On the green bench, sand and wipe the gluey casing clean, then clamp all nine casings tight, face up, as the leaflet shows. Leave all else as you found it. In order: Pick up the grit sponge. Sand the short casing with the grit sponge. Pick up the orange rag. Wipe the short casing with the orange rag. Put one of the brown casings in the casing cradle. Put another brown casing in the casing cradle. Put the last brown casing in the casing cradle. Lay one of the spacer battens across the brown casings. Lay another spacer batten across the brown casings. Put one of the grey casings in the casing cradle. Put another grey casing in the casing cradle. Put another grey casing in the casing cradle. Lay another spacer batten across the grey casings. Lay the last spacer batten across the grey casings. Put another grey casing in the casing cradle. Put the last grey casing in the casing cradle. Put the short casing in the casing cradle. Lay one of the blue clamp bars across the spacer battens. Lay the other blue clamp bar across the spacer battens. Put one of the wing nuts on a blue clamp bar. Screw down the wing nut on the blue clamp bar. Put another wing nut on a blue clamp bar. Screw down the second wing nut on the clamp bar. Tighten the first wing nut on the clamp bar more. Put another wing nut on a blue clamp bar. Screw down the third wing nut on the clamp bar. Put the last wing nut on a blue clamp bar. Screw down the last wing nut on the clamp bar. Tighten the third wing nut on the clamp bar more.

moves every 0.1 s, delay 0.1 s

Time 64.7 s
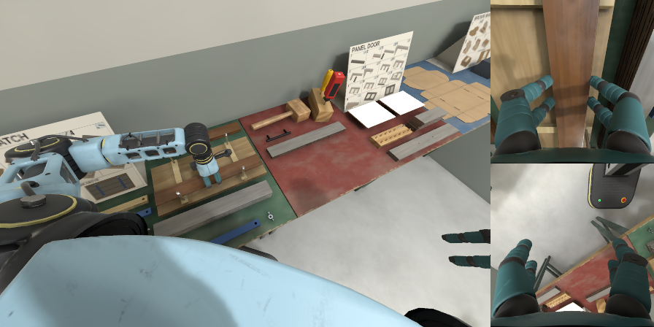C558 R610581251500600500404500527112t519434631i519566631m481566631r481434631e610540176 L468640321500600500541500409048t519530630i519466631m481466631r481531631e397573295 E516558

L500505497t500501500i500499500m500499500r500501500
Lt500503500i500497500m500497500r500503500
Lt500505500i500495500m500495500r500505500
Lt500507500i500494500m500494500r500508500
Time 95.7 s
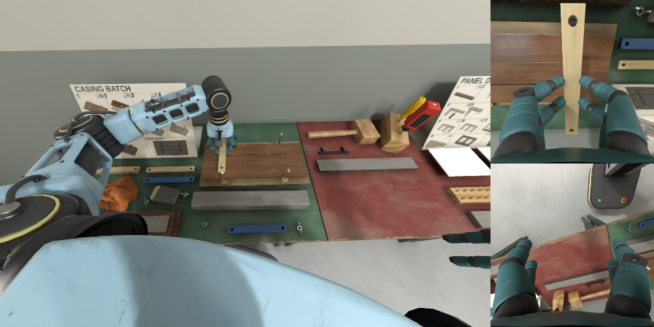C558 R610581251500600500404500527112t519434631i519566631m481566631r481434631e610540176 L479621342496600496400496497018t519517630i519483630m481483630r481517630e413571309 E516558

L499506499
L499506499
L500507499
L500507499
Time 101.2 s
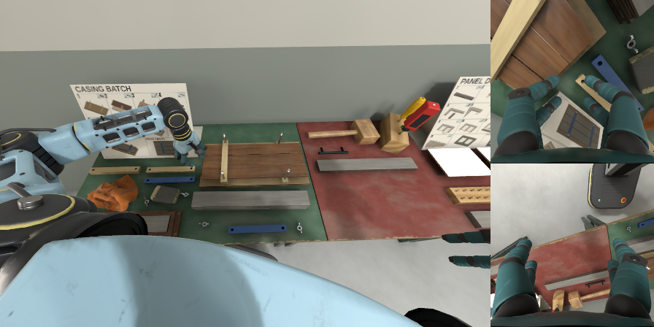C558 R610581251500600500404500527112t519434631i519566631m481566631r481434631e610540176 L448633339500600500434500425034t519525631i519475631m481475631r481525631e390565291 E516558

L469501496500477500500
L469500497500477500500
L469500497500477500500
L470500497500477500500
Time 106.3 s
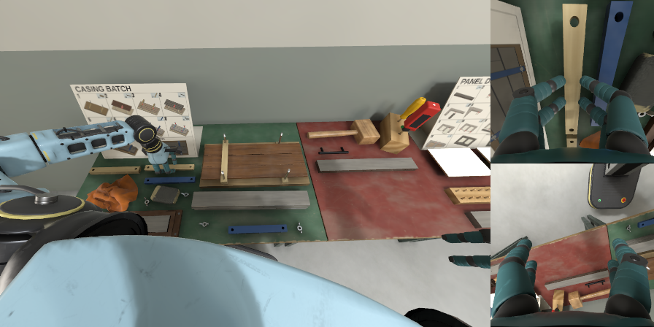C558 R610581251500600500404500527112t519434631i519566631m481566631r481434631e611540176 L422644337500600500502500400018t519518629i519483630m481483630r481517630e383556280 E516558

L545462502499520500500
L550466503499522500500
L552468503499522500500e516516525
L552471503500523500500
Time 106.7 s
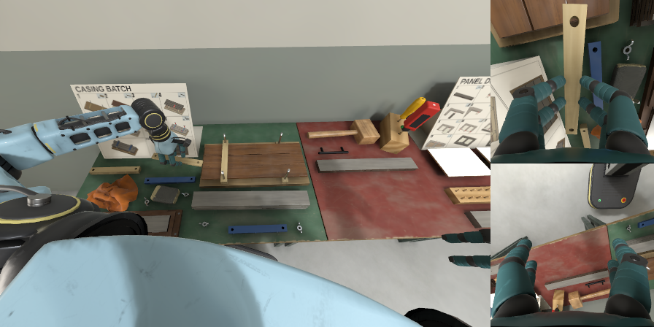C558 R610581251500600500404500527112t519434631i519566631m481566631r481434631e610540176 L436630338500600500480500402018t519518629i519483630m481483630r481517630e384558284 E516558

L553473503500523500500
L554477502500523500500
L555481502499522500500
L556486502499522500500
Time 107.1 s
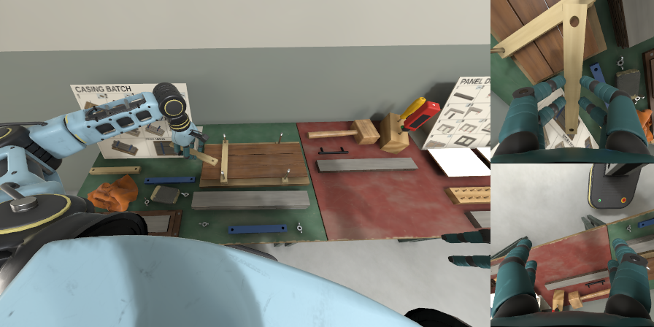C558 R610581251500600500404500527112t519434631i519566631m481566631r481434631e610540176 L454621339500600500454500411018t519518629i519483630m481483630r481517630e392564294 E516558

L557489503499523500500
L558493503500523500500
L559496503500523500500
L560498503500522500500
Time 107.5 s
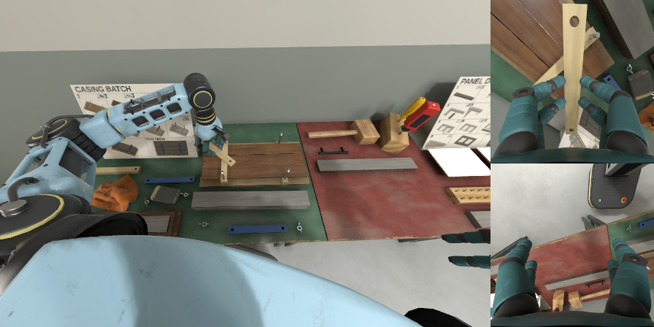C558 R610581251500600500404500527112t519434631i519566631m481566631r481434631e610540176 L474617340499600498432498427018t519518629i519483630m481483630r481517630e407570305 E516558

L560499503499522500500
L560499502499523500500e555499520
L560499503500523500500
L559499503500523500500
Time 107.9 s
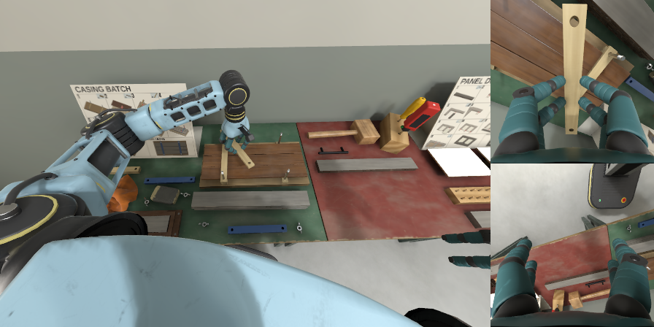C558 R610581251500600500404500527112t519434631i519566631m481566631r481434631e610540175 L495617341498600497415496448018t519518629i519483630m481483630r481517630e426572314 E516558

L559499503500522499500
L559499503499522499500
L559500503499522499500
L557502503499521499500
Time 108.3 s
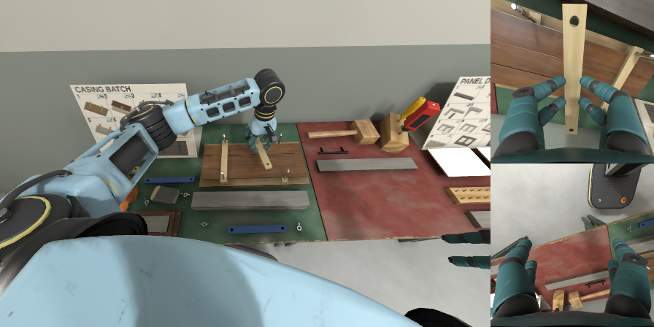C558 R610581251500600500404500527112t519434631i519566631m481566631r481434631e610540175 L515616343496600496404495473018t519518629i519483630m481483630r481517630e446570317 E516558

L553505503500518499500
L542509502501512499500
L530511502501506499500
L516509501
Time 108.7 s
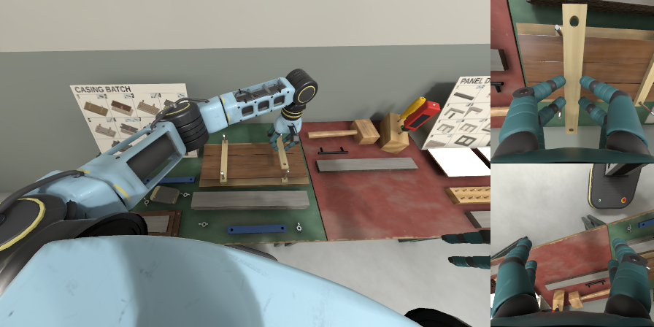C558 R610581251500600500404500527112t519434631i519566631m481566631r481434631e609540175 L534618344495600495400495495018t519518629i519483630m481483630r481517630e467567315 E516558

L506505501
hold
hold
hold
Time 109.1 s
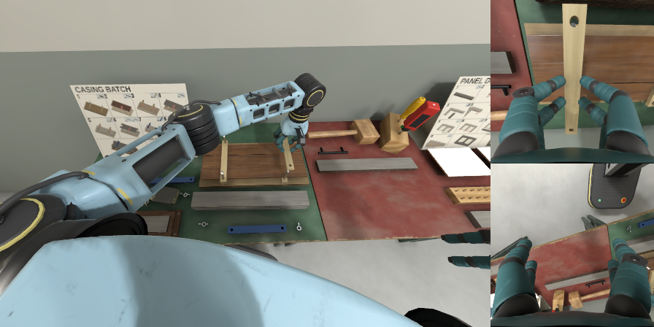C558 R610581251500600500404500527112t519434631i519566631m481566631r481434631e610540175 L539620344495600496400495497018t519518629i519483630m481483630r481517630e472566313 E516558

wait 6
L498499500
hold
hold
L498500499
L498503498i500518493m500519492
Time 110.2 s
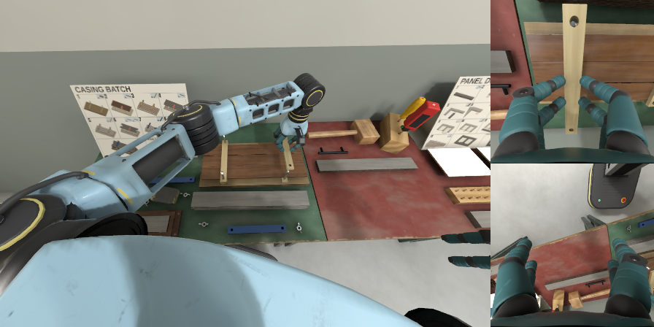C558 R610581251500600500404500527112t519434631i519566631m481566631r481434631e610540175 L538620345496600496400496497018t519518629i519483630m481483630r481517630e472566313 E516558

L498505498500499500500
L498506498
L498506499
L498506499
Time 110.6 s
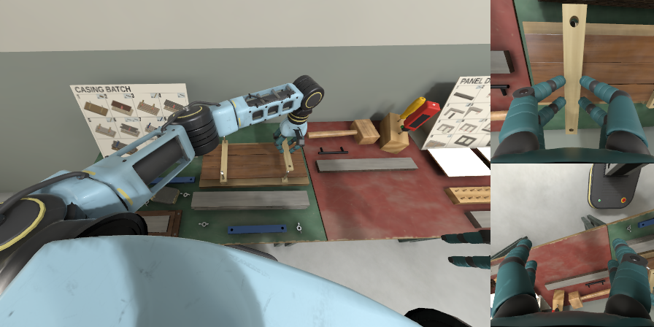C558 R610581251500600500404500527112t519434631i519566631m481566631r481434631e610540175 L538622344496600496400495496018t519518629i519483630m481483630r481517630e472567313 E516558

L499506499
L499506500
L499507500
L499506500
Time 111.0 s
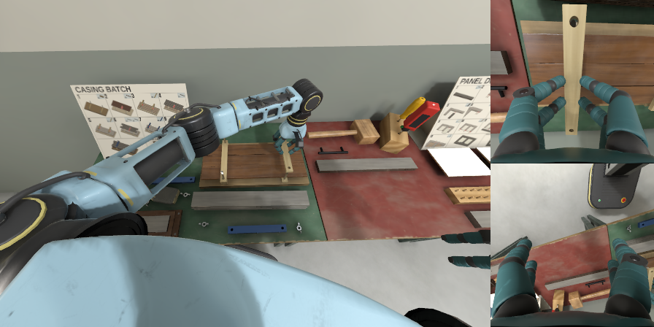C558 R610581251500600500404500527112t519434631i519566631m481566631r481434631e610540176 L538624344496600496400495496018t519518629i519483630m481483630r481517630e472568312 E516558

L499506500
L499506500
L499507500
L498507500
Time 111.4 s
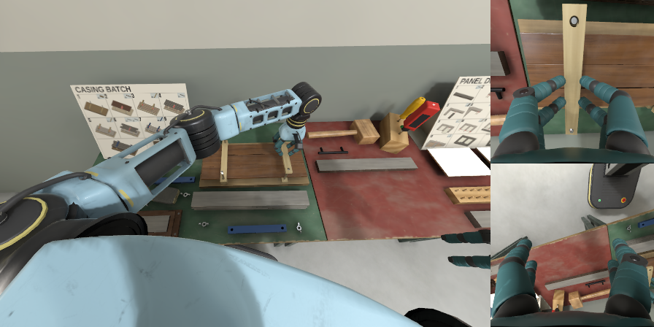C558 R610581251500600500404500527112t519434631i519566631m481566631r481434631e610540176 L538627344496600496400495496018t519518629i519483630m481483630r481517630e472569312 E516558

L498505500
L499503500
hold
hold
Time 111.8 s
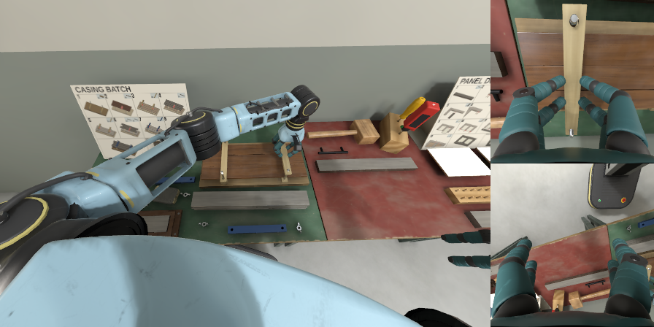C558 R610581251500600500404500527112t519434631i519566631m481566631r481434631e610540176 L538629344496600496400495496018t519518629i519483630m481483630r481517630e472570311 E516558

hold
L498501500501500498500
L498502499502500497500
L498503498503500497500
